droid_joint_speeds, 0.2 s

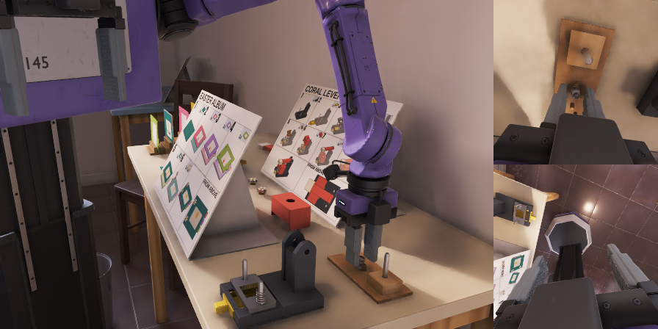R joints 170 27 36 133 -14 -70 73, 334 -132 1134, 0 0 -100, 0 -100 0, 94. L joints 112 27 15 95 -48 -33 11, 482 294 812, 0 0 -100, -52 -86 0, 28. Torso joints 820. Base. Camera 726 -351 1190, -59 75 -30, 79 61 -1

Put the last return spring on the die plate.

[-0.01, 0.00, 0.00, -0.01, 0.00, 0.00, 0.00, 0.00, -0.10, -0.03, 0.01, -0.07, 0.00, 0.05, -0.02, 0.70, 0.000, 0.000, 0.000, 0.00]
